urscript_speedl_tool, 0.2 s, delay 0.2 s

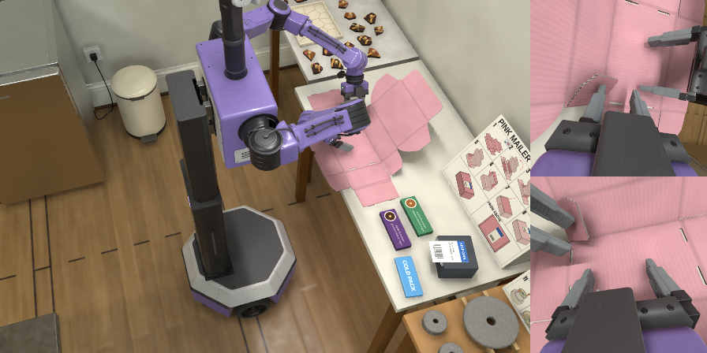R 294 1605 1321, 70 68 22, 31 0 -95, 94. L 337 1562 1414, 6 89 -45, -95 -9 -29, 45. Base. Camera 1626, 0 82 58, 100 1 0

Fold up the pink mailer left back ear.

speedl(in_tool([0.028, 0.002, -0.028, 0.01, -0.02, 0.00]), a=5) # right
rq_move(0) # right
speedl(in_tool([-0.114, -0.012, -0.053, 0.03, 0.22, -0.02]), a=5) # left
rq_move(146) # left
set_base([0.000, 0.000, 0.00])
